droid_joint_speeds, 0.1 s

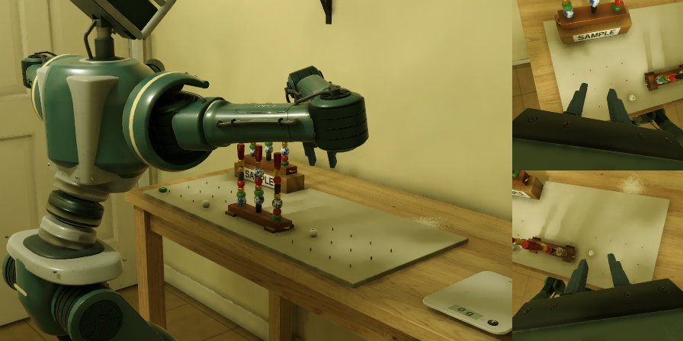R joints 108 72 -99 132 -99 68 38, 421 -222 212, 45 21 -87, 43 -90 1, 36. L joints 112 83 -110 126 -97 61 20, 435 302 176, 45 -21 -87, -43 -90 -1, 36. Torso joints 329. Base. Camera -619 -1265 590, 61 75 -26, 77 -63 -1

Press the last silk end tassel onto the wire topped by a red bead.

[-0.19, 0.42, -0.03, -0.26, 0.07, -0.18, -0.71, 0.67, 0.00, 0.00, 0.00, 0.00, 0.00, 0.00, 0.00, 0.67, 0.000, 0.000, 0.000, 0.00]
